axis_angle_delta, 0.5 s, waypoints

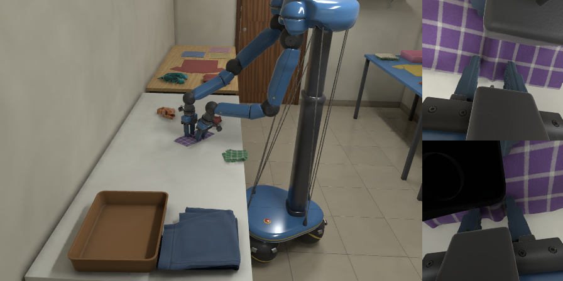R 587 23 14, 0 0 -100, 60 80 0, 39. L 520 73 18, 31 -23 -92, -60 -80 0, 39. Base. Camera 393 1942 950, 3 -89 -45, -100 -4 2

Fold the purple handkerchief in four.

right position: 0.0 -0.1 -0.1; rotation: 0.31 0.95 0.03 0.4; gripper: 2.9
left position: 0.0 0.0 -0.1; rotation: 0.31 0.95 0.01 0.5; gripper: 2.9
base: 0.0 0.0 0.0
